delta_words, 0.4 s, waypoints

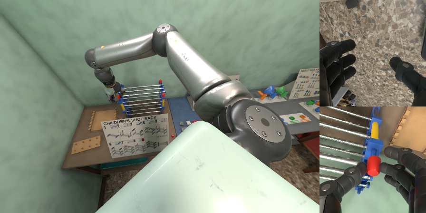R -277 515 493, -8 96 28, -88 7 -47, 15, tips 0 -16 145, 23 25 146, 0 16 143, -23 25 146. L -74 1091 -469, 2 91 -41, 25 39 89, 50, tips 0 34 145, 23 -33 147, 0 -33 147, -23 -33 147. Base. Head -41 52. Camera 1615, 0 78 62, 100 0 0

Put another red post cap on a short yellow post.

R right 1 down 15 away 1 tipaway 1 tipright 2 close 15t500518492i500499500m500479490r500500500 L right 0 open 1t500500500i500500500m500500500r500500500 B500500500 E500500
